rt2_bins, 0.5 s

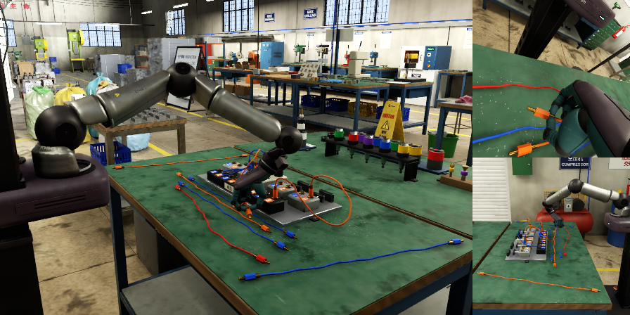R 497 -174 56, -1 -2 -100, -83 56 0, 0, tips 17 36 106, 19 53 108, 7 45 63, -10 43 56, -22 42 51. Base. Camera -91 -1014 510, 53 80 -27, 84 -55 0

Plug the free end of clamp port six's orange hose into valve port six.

0 142 145 154 179 92 88 255 128 128 128 128 128 128 128 128 128 128 128 128 128 128 128 128 128 128
